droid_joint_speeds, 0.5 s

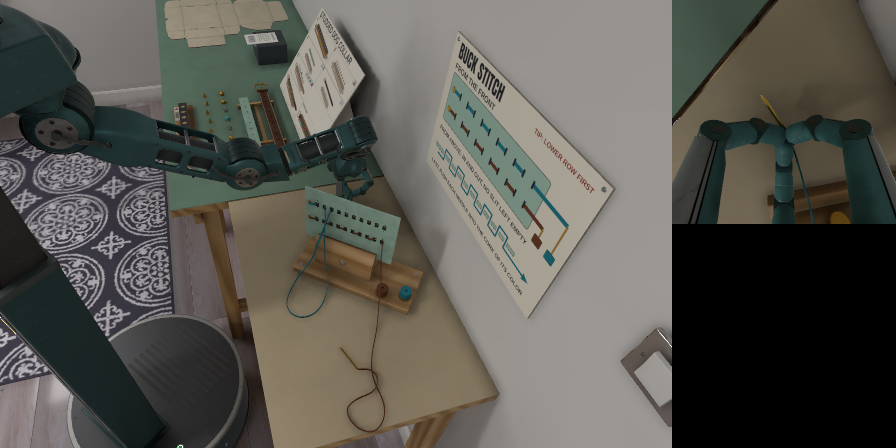R joints 36 53 50 34 -105 83, 566 -295 29, 3 -15 -99, -37 -92 13, 1, tips 0 -7 137, 10 6 137, -7 4 137. Torso joints 579. Base. Camera -194 -753 889, 56 37 -74, 59 -81 4

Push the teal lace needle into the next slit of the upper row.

[-0.10, 0.16, -0.19, -0.63, -0.16, -1.11, 1.00, 0.000, 0.004, -0.004, -0.006, -0.004, -0.006, 0.007, -0.004, -0.006, 0.000, 0.000, 0.000, 0.000]
